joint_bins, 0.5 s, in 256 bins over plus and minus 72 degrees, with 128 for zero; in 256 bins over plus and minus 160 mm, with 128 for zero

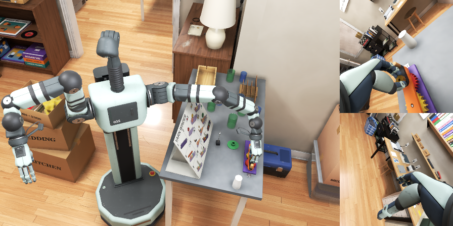R joints 157 -8 -81 108 -76 -26 -11, 381 -410 406, 0 0 -100, 100 0 0, 81, tips 13 -10 103, 18 89 104, 3 90 105, -11 90 102. L joints 113 55 -40 55 -60 -18 -37, 417 616 70, -1 1 -100, -97 24 1, 17, tips 15 -25 104, 20 -54 104, 6 -56 105, -8 -36 47. Torso joints 756. Base. Camera 1174 -143 1382, -66 25 -71, 34 94 1

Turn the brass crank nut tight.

128 128 128 128 128 128 128 255 128 128 128 128 128 128 128 128 128 128 128 128 130 126 125 133 130 132 129 59 130 146 134 129 124 129 128 122 130 128 128 128 128 128 128 128
